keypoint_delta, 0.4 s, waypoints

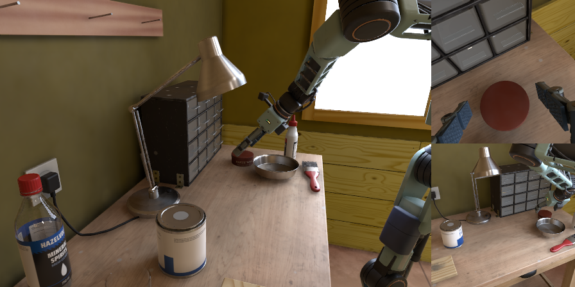R 105 358 982, -54 76 35, 53 -1 85, 100. Camera 1192, 0 33 94, 100 -1 0

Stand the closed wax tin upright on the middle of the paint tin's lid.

R498525500
